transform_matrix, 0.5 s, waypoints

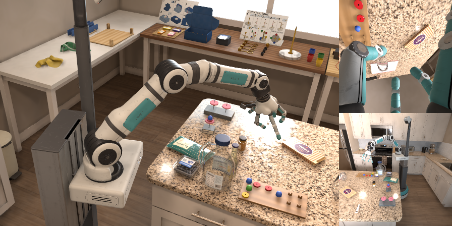R 709 427 333, 40 23 -89, 76 46 46, 63, tips 0 -39 147, 113 -37 129, 23 31 146, -23 32 146, -111 -36 131. Base. Camera 435 -1006 1204, -11 84 -52, 99 16 4
matrix: -0.511 0.761 0.399 0.709 0.859 0.459 0.226 0.427 -0.011 0.459 -0.889 0.333; gripper: 0.063; thumb: 0.000 -0.039 0.147; index: 0.113 -0.037 0.129; middle: 0.023 0.031 0.146; ring: -0.023 0.032 0.146; little: -0.111 -0.036 0.131
base: 0.000 0.000 0.000

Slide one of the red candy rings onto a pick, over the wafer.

matrix: -0.511 0.761 0.399 0.709 0.859 0.459 0.226 0.427 -0.012 0.459 -0.889 0.333; thumb: 0.000 -0.040 0.147; index: 0.113 -0.037 0.130; little: -0.113 -0.037 0.129
base: 0.077 -0.030 0.001
